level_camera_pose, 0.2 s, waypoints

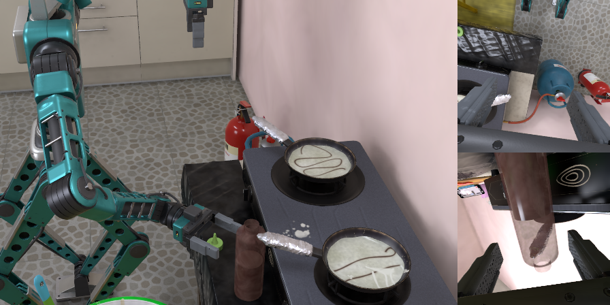R 13 1002 1089, 83 0 -56, 56 0 83, 88. L -76 687 1550, 0 100 0, -19 0 98, 94. Camera 1752, 1 57 82, 100 -2 0
R503750522583500444556500583088 L481672637500600500481500598094

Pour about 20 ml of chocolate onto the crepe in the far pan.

R510753518586500449551500586088
